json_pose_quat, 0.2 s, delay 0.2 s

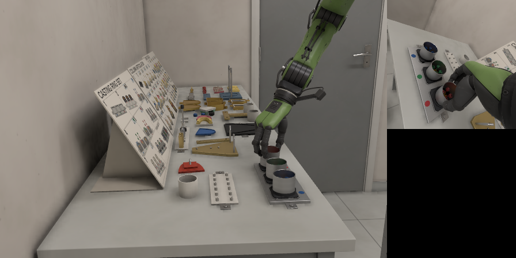R 239 -340 63, -1 -10 -99, 100 -5 -1, 46, tips 14 14 124, 24 76 126, 6 75 125, -10 43 55. Base. Camera 985 229 406, -61 -74 -28, -76 65 -4
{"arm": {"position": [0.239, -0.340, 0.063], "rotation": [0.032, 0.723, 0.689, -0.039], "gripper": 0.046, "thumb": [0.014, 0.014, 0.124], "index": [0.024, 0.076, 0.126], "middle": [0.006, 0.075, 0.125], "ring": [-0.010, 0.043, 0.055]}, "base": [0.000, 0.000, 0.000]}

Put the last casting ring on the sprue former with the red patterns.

{"arm": {"position": [0.239, -0.339, 0.060], "rotation": [0.027, 0.735, 0.677, -0.031], "gripper": 0.032, "thumb": [0.015, 0.024, 0.124], "index": [0.023, 0.072, 0.125], "middle": [0.006, 0.070, 0.124]}}
